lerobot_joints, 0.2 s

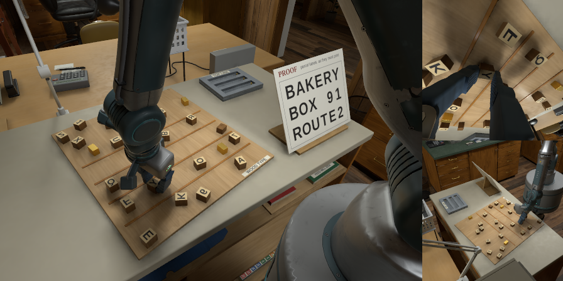R joints -22 34 128 -62 16 158, 481 115 38, 25 -16 -95, 95 25 21, 28. Torso joints 222. Base. Camera 105 313 514, 51 -55 -66, -72 -70 3
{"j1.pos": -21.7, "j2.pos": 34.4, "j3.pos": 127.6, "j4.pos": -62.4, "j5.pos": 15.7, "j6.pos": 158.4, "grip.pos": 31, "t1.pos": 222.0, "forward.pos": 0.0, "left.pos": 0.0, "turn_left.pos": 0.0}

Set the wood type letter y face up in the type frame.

{"j1.pos": -21.4, "j2.pos": 34.4, "j3.pos": 127.3, "j4.pos": -61.0, "j5.pos": 15.6, "j6.pos": 156.8, "grip.pos": 18, "t1.pos": 222.0, "forward.pos": 0.2, "left.pos": 0.0, "turn_left.pos": 0.0}
